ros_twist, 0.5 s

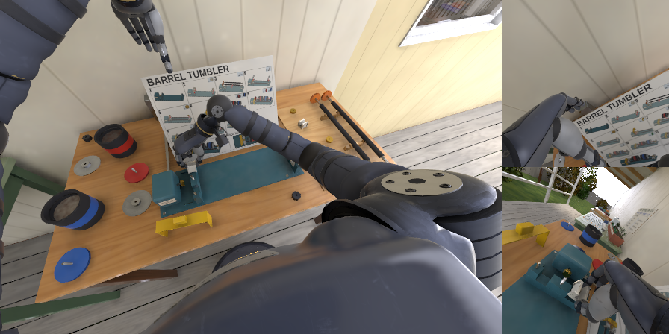R 476 25 906, -6 19 -98, 10 98 18, 13, tips 16 26 124, 15 63 125, 7 45 62, -10 43 56, -22 42 51. L 610 -28 1179, 0 0 -100, -100 0 0, 96, tips 15 12 123, 21 -106 124, 4 -106 125, -13 -107 122, -28 -104 102. Base. Camera 112 -29 1386, 47 -22 -85, -43 -90 0

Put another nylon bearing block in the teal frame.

right_twist: {linear: {x: -0.002, y: 0.007, z: -0.004}, angular: {x: -0.03, y: -0.13, z: -0.01}}
right_gripper: {position: 0.000}
right_thumb: {thumb_x: 0.000, thumb_y: 0.000, thumb_z: 0.000}
right_index: {index_x: 0.000, index_y: 0.000, index_z: 0.000}
right_middle: {middle_x: 0.000, middle_y: 0.000, middle_z: 0.000}
right_ring: {ring_x: 0.000, ring_y: 0.000, ring_z: 0.000}
right_little: {little_x: 0.000, little_y: 0.000, little_z: 0.000}
left_twist: {linear: {x: 0.000, y: 0.000, z: 0.000}, angular: {x: 0.00, y: 0.00, z: 0.00}}
left_gripper: {position: 0.096}
left_thumb: {thumb_x: 0.000, thumb_y: 0.000, thumb_z: 0.000}
left_index: {index_x: 0.000, index_y: 0.000, index_z: 0.000}
left_middle: {middle_x: 0.000, middle_y: 0.000, middle_z: 0.000}
left_ring: {ring_x: 0.000, ring_y: 0.000, ring_z: 0.000}
left_little: {little_x: 0.000, little_y: 0.000, little_z: 0.000}
cmd_vel: {linear: {x: 0.000, y: 0.000}, angular: {z: 0.000}}
